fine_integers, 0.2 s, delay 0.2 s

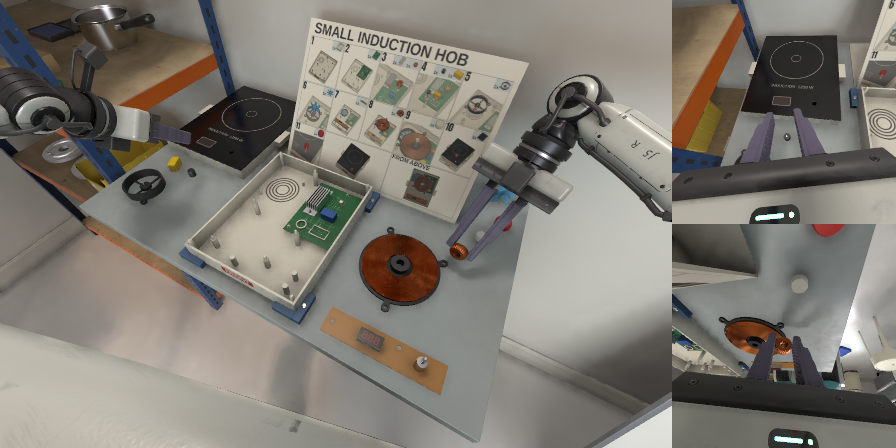R 480 -121 54, -47 33 -82, -53 -84 -4, 28. L 567 480 110, 72 1 -69, 1 -100 0, 34. Base. Head 15 52. Camera 143 19 491, 59 16 -79, 26 -97 0
47983,-12127,5371,-27133,7678,8350,2831,56687,48022,10999,-28864,-131,-12246,3393,0,0,0,2609,9109

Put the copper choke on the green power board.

49062,-8990,8931,-27803,4570,5747,0,56671,48033,11003,-28863,-134,-12246,3393,1,0,0,2627,9089
